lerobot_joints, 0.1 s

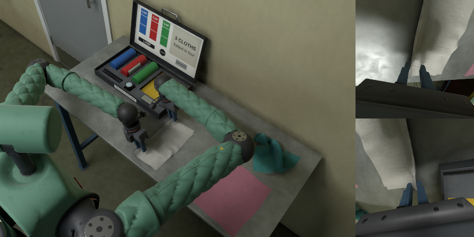R joints 87 16 -102 93 82 -95 -102, 748 53 25, 0 -31 -95, 0 95 -31, 13. L joints 64 46 -82 133 71 -76 85, 520 52 24, 0 -31 -95, 0 -95 31, 26. Torso joints 668. Base. Camera -34 -569 1317, 49 37 -79, 64 -77 3
{"right_j1.pos": 86.8, "right_j2.pos": 15.7, "right_j3.pos": -101.7, "right_j4.pos": 92.9, "right_j5.pos": 81.9, "right_j6.pos": -94.9, "right_j7.pos": -101.6, "right_grip.pos": 11, "left_j1.pos": 64.0, "left_j2.pos": 46.4, "left_j3.pos": -82.1, "left_j4.pos": 133.3, "left_j5.pos": 70.7, "left_j6.pos": -75.9, "left_j7.pos": 84.7, "left_grip.pos": 24, "t1.pos": 667.8, "forward.pos": 0.0, "left.pos": 0.0, "turn_left.pos": 0.0}

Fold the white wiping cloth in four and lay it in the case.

{"right_j1.pos": 86.7, "right_j2.pos": 15.7, "right_j3.pos": -101.8, "right_j4.pos": 93.0, "right_j5.pos": 81.7, "right_j6.pos": -94.8, "right_j7.pos": -101.2, "right_grip.pos": 24, "left_j1.pos": 63.9, "left_j2.pos": 46.5, "left_j3.pos": -82.1, "left_j4.pos": 133.4, "left_j5.pos": 70.6, "left_j6.pos": -75.9, "left_j7.pos": 84.7, "left_grip.pos": 24, "t1.pos": 667.8, "forward.pos": 0.0, "left.pos": 0.0, "turn_left.pos": 0.0}
